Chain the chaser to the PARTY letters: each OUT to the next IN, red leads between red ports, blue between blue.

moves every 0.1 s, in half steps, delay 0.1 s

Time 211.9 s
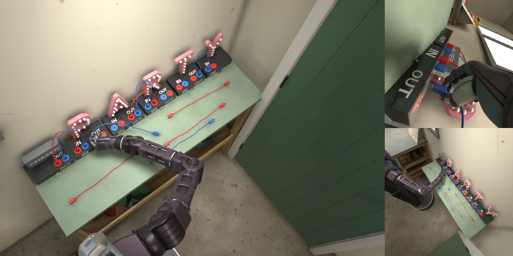C565 R435839390438534571422486439008t513528604i520550605m506546605r491536547l482535543e533803342

R500502494511500497500
R501506492521500494500
R501510492518500495500
R499508497
R498512499
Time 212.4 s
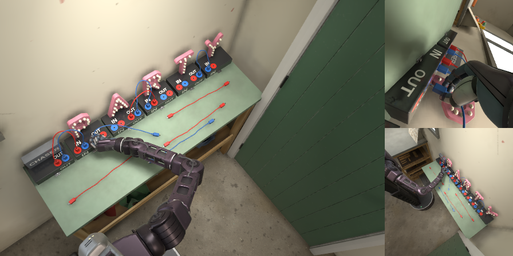C565 R435840389439529574422494438008t513528604i520550605m506546605r491536547l482535543e533805340

R498512499
R498516499500506500500
R500520500500514500500t502515495i499493498m499492496
R500526500501518498500t502517494i499492498m499491496
R501528498499518497500t503518493i499491497m500491495
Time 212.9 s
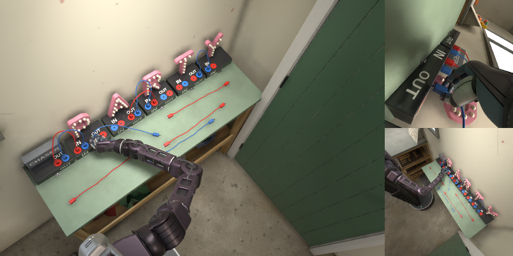C565 R435842390442527577419494442008t512528604i520550605m505546605r491536547l482535543e532809338

R502528501499512497500m500490495
Rt503518493
hold
hold
R500508500499502497500
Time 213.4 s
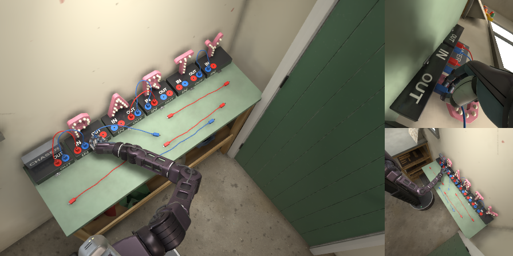C565 R435843389447526581416494447007t511529604i520550605m504547605r491536547l482535543e532811336

R499500497500500500500t503512496i499495498m500495497r500500501l500500501
R499498497t502502499i499501500m501503499r500499505l501498505
R502498494500500500500t501495500i500506500m501509500r501497506l500499504
R515492480499504497500t501494500i500506500m501509500r500499506l501499505
R531484464495510496500t501494501i500505500
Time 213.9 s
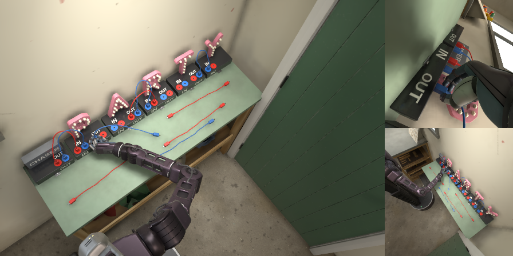C565 R436843388448527581415494448017t512525604i520555605m505554605r492533553l482534548e534811335

R545480458489520494500t500497500i500502500r500500503l501499502
R554482463484530492500t500499500
R550484474480534491500r500500501l500500501
R545486485478534491500
R540490492477536493500
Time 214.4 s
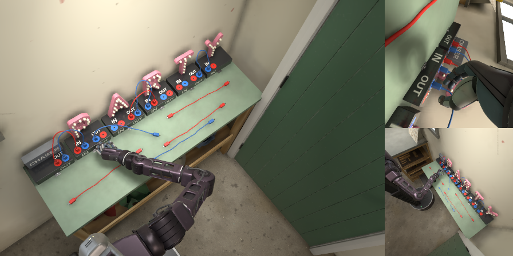C565 R448839381469541586405493469022t513522604i520557605m506557605r492534556l482533550e545806333

R539492496478536495500m500499500
R539492498478536497500e513488500
R538492500478534497500
R537494504477534499500
R534494505479536499500
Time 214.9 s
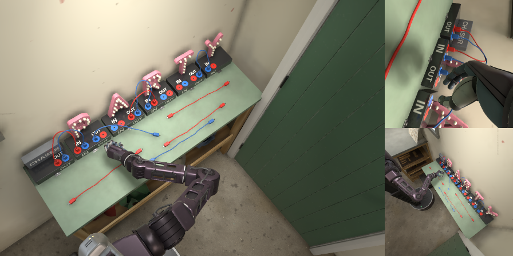C565 R459838381496558581400493500022t513522604i520557605m506556605r492534556l482533550e548803333

R534494507479536501500
R534494507478536503500
R535494509477534505500
R533494509479534506500
R532496511479536506500
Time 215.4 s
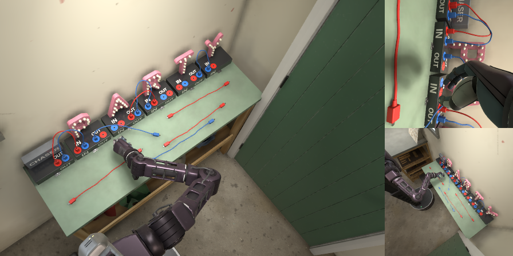C565 R468837383516572567405493530022t513522604i520557605m506556605r492534556l482533550e549803333

R532496513479536508500
R533496515480536510500
R531496514482534511500
R530496516482534511500
R530496518481534513500
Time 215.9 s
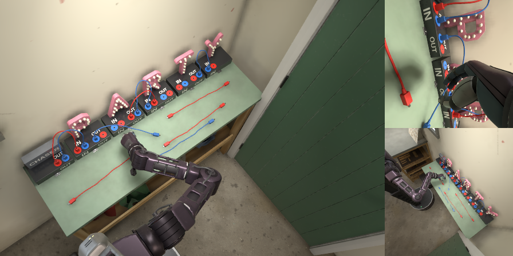C565 R477837386526584547419493558022t513522604i520557605m506556605r492534556l482533550e549803333

R530498518483534513500
R530500518484536516500
R529498520486536517500
R529498522486536517500
R528500524488534517500e504496501
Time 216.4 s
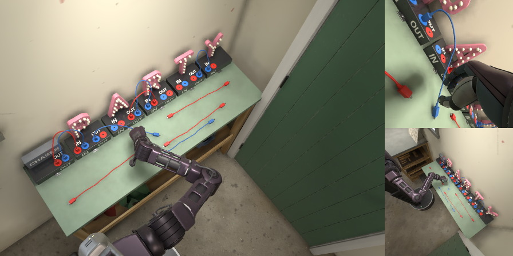C565 R484837390525593527440493580022t513522604i520557605m506556605r492534556l482533550e549803333

R528500524487534519500
R528500524489534520500
R529502522491536520500e506494500
R529504522493536521500e509488503
R526502523493534521500e508490501
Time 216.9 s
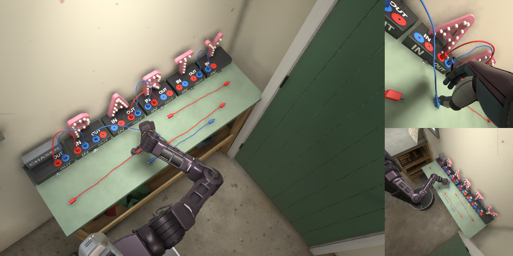C565 R491838396515598513468493594022t513522604i520557605m506556605r492534556l482533550e550802333

R525506521495534522500e504502495
R525508519497534522500e499512489
R522514516497536522500e499518485
R517516512498532520500
R510512508500522513500
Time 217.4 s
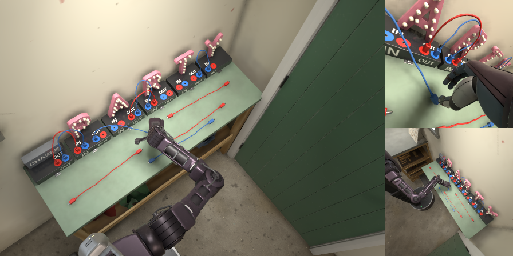C565 R497840401499600507497493600022t513522604i520557605m506556605r492534556l482533550e550804331

hold
hold
hold
R497524501
R497548503501500498500
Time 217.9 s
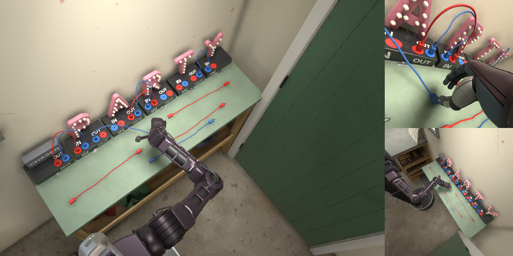C565 R497842401497600507501493600022t513522604i520557605m506556605r492534556l482533550e549806330

R496558505
R497550503501502498500
R497538501
R498528499
R498514499
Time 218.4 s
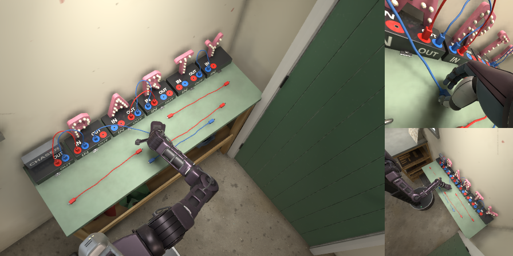C565 R497854402498600507502493600022t513522604i520557605m506556605r492534556l482533550e546810328

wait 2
R499500497
hold
Rt500504500i500496500m500496500
hold
Rt500504500i500496500m500495500
Rt500504500i500496500m500495500
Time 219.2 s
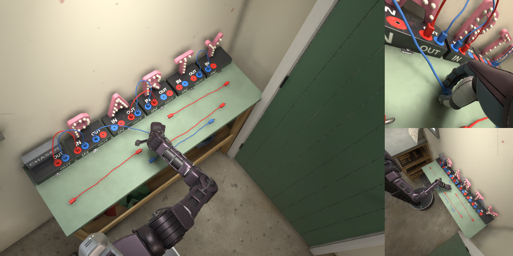C565 R497855402498600507502493600015t513525604i520553605m506552605r492534556l482533550e546811327

Ri500496500m500495500
Rt500499500i500495500m499500500
Ri500495500m500501500
Ri500495500
Ri500494500
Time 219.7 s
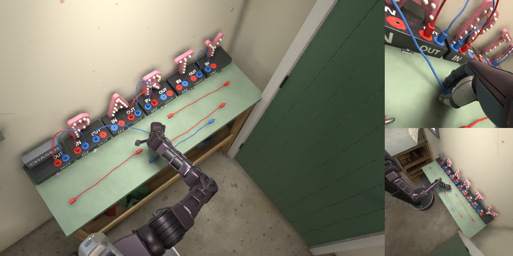C565 R497855402498600507502493600012t513525605i520547606m505551606r492534556l482533550e546811327

Rt500504499i499499499m500498499
Rt501509498i498497498m499495498r500500498l500500498
Rt501510498
Ri499496498r500500497l501500498
Rt501510497i499495498m500496498l501500498
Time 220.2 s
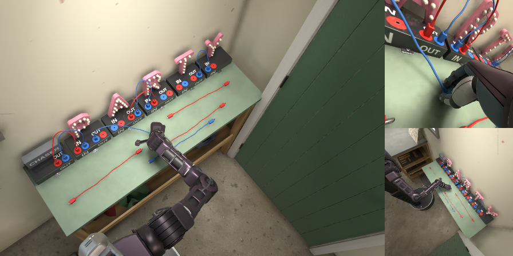C565 R497855402498600507502493600008t513527604i519546605m505549605r492534554l482533549e546811327

Rt501512496i499494497m500495497r500500498
Ri499494498m500495498r500500498l500500498
Rm500494498r500500498l500500498
Ri499494498r500500498
R499488497
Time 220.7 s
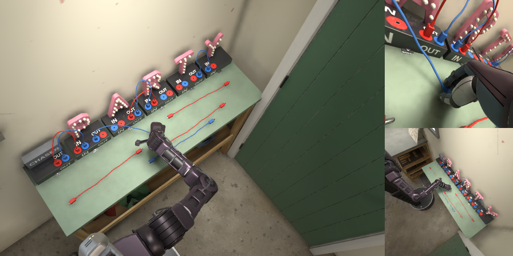C565 R497855402498600507502493600007t513527604i520545605m505549605r492533551l482533546e546811327

R495472496501502503500t501513496r500500498l500501498
R488458492501508511500
R476452484501514521500
R467456479503518528500r500501499l500501499
R462464475506520532500
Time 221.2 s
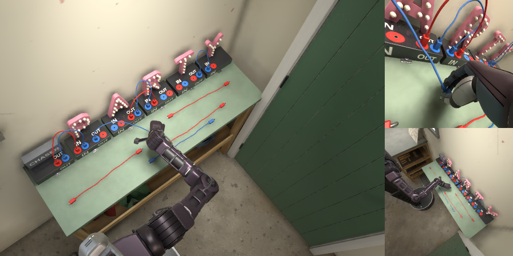C565 R494847400489599509509492599007t513527604i520545605m505549605r492533549l482534544e546811326

R463476473508522534500
R464484474510522533500
R462486475510524533500r500501499e482536465
R461488477513522532500
R463488479513522532500
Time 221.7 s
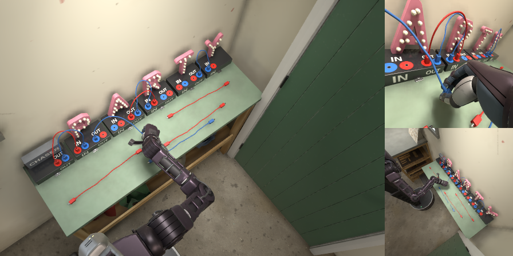C565 R484841395465592520530491595007t513527604i520545605m505549605r492535548l482535543e542819319

R464490482515522532500
R463490484517522531500
R462492488518522529500
R461492489518522529500
R462494494520522530500
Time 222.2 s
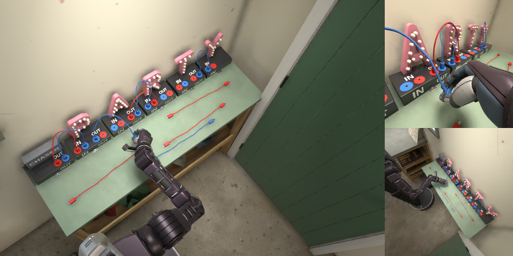C565 R475838392448576539549489586007t513527604i520545605m505549605r492535547l482535543e531829307

R463494498522522528500
R462496500523522526500
R460498508524522525500e437518469
R455500515526522523500e440510484
R449504527527520521500e443502507
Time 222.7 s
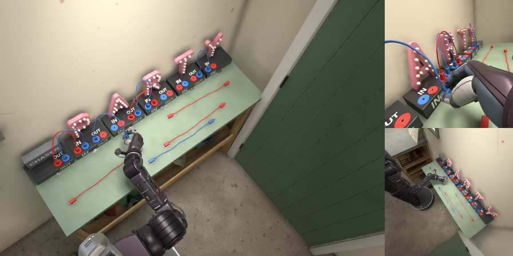C565 R465837393443554562567488573007t513527604i520545605m505549605r492535547l482535543e515835299

R446508537523518520500e445496526
R448510544520514517500e454490544
R457510541515510511500e469486549
R473506531e482488541
R489502515504502501500r499501500e493492521
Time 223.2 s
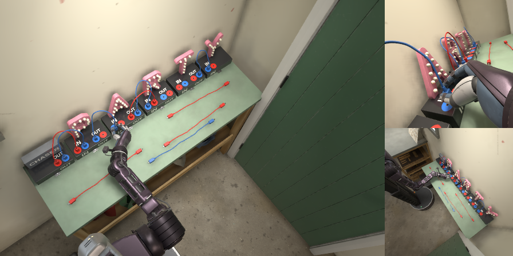C565 R454838403445535576577486562007t513527604i520545605m505549605r492535547l482535543e505832307

hold
hold
hold
R499500497
hold
R498502499497500501500
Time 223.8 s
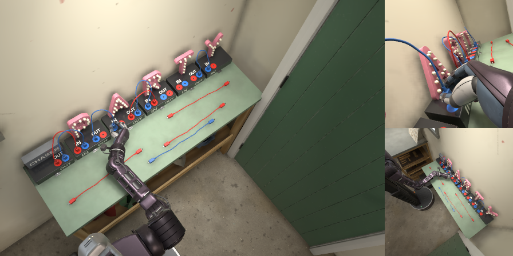C565 R453839404445534577577486562007t513527604i520545605m505549605r491536547l482535543e505832308

R497504503494500500500e504496512
R497506503494500500500e506496515
R499508502
R500510500
R499510497
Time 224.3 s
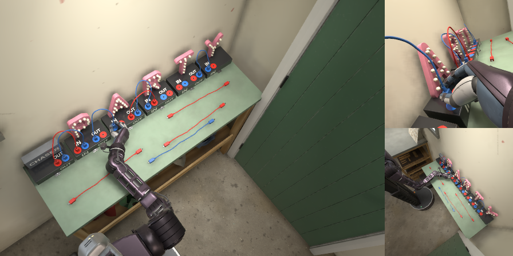C565 R453841405445536575577488562007t513528604i520545605m505549605r491536547l482535543e506831310

R499514497500496500500
R499520497500490500500t501514496i498493498
R499524497498486499500t501515495i498492497m499492497
R499526496498482499500t501516494i498491496m499491496
R499528496498484499500t500517494i497489496
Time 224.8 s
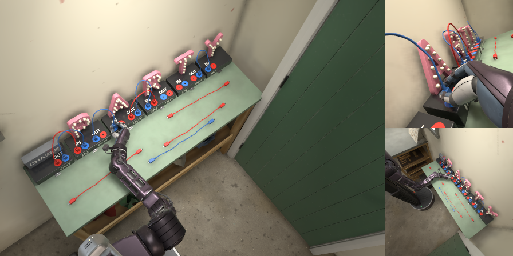C565 R453842405439535571572488568007t515530604i521547606m505550606r491536547l482535543e509831310

Rt499516494m500490495
Ri497489496
hold
hold
hold
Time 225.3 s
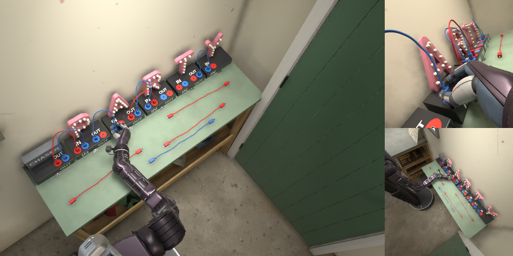C565 R453844405436535569570487571006t516530604i522547606m506550605r491536547l482535543e511831310

hold
R499506497498500499500t499508497i498494498m499495498
R499500497500500500500t499500500i499500500m500499500
R499498497t500498500i500502500m500502500
R502498494t500496500i500504500m500504500
R515492480496498499500t500494500i500511499m500507499r500500501l500500501
R533482464493494496500t498495500r500499504l500500503e557500487
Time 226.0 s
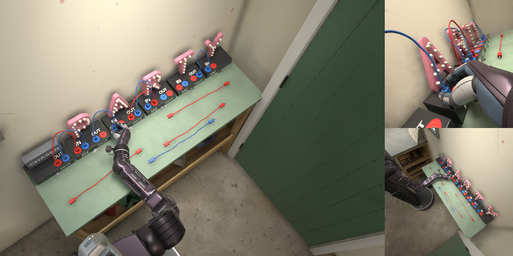C565 R453843404436535569570487571013t515527604i522551606m506554606r491536547l482535543e512832309

R545476454487486487500i498506499m500502500r500499503l501498504e587492493
R543476451483478480500t498499500i499500500m499499500r500499505l500499503e601478508
R535480457480474477500i499498500l501498503e598466522
R527484463481472475500r500499504
R521488469482472473500l501499502
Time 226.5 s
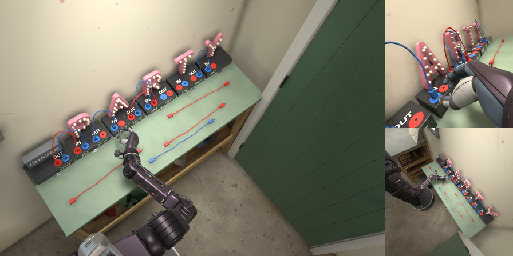C565 R463839394433551554557489581022t513522604i520557605m505557605r491534553l482533548e534826311

R519490473484472472500
R518492478484474472500l500500501
R515492480487474470500
R513492481487472468500
R511494480489472469500
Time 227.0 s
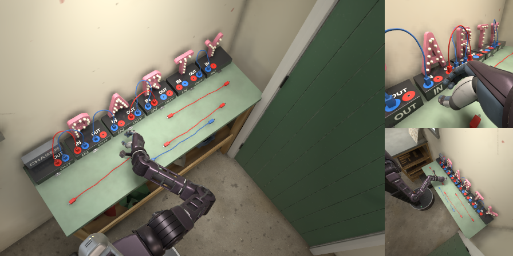C565 R468838387439573531534489593022t513522604i520556605m505556605r491534555l482532550e547814321

R510494482491472470500
R510496482493474470500
R509496484494474468500e519448538
R507496485496474467500
R507498485496472467500
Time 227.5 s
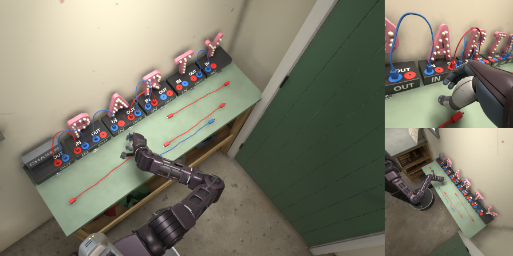C565 R471837382455588513509490599022t513522604i520556605m505556605r491534555l482532550e553802330

R505500485498472468500
R504500487500472468500
R504500489502472469500
R503502491504472468500
R501504490506474468500
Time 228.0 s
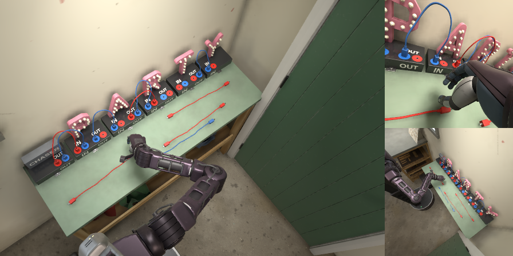C565 R473838379478597505483491598022t513522604i520556605m505556605r491534555l482532550e552796335

R499506489508474469500
R499506489508472469500
R499506491510472470500
R501508492512472470500
R499510489514474471500
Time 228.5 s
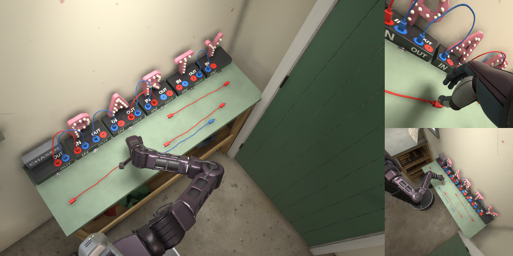C565 R474839377503599510459492591022t513522604i520556605m505556605r491534555l482532550e550796338

R499512489514474471500
R499518489516472471500
R501522492516474476500
R500518494511482485500
hold
